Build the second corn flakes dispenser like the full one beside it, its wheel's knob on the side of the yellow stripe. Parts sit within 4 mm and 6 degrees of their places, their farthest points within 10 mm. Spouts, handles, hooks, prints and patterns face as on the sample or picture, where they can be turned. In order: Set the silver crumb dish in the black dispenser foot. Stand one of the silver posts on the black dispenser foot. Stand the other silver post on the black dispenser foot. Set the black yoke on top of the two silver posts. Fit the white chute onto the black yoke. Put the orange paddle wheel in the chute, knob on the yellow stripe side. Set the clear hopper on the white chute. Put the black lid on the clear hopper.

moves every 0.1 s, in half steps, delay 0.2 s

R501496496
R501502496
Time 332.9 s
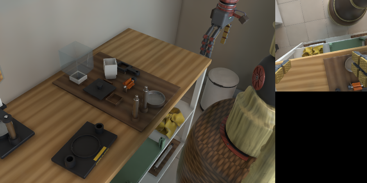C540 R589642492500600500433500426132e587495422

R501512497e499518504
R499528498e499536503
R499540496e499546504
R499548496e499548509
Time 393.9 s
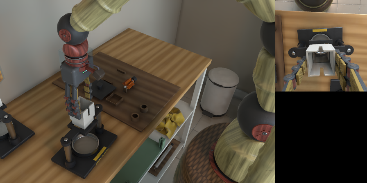C540 R463654411500600499451499413059e538518383

R504508499
R504508499
R502506499
R504506501
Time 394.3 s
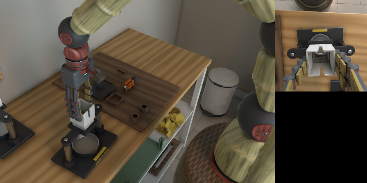C540 R463657411500600499451499413059e537518383

R504506501
R504508499
R504508499
R504506499
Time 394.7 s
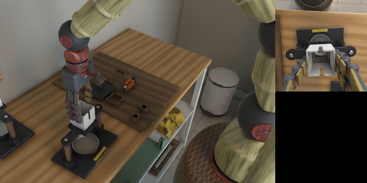C540 R463659411500600499451499413059e536519383

R504506499
R506506498
R504496501
hold
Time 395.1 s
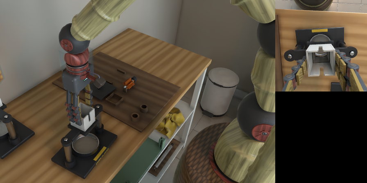C540 R463660411500600500451500413059e536520383

hold
hold
R504496499
hold
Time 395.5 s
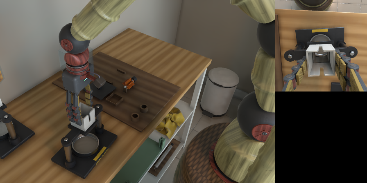C540 R463660411500600499451499413059e536520384

hold
R504500499
R506504498
R506508498
R508514497
R508518497
R508522497
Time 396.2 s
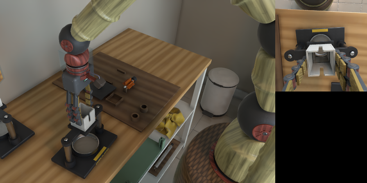C540 R463661411500600500452500413059e535520383

R509526497
R502498499500500500500
R502496499
hold
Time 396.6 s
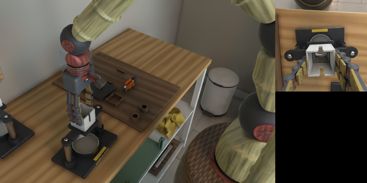C540 R464661411499600500452499412059e535520384

hold
hold
hold
R503496501500500500515
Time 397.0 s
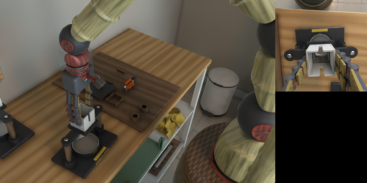C540 R463661411499600500452499412059e536520384

hold
hold
R504496499
hold
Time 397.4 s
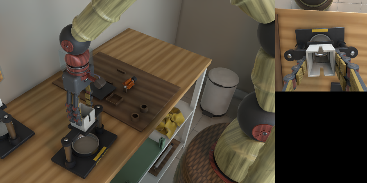C540 R463661411499600500452499412059e536520384

hold
hold
hold
R503496501
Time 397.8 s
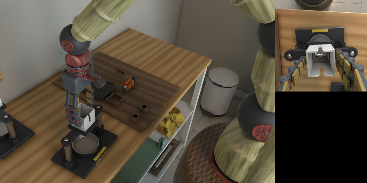C540 R464661411499600500452499412074e536520384

R503484501
R504470501
R504456501
R505446503
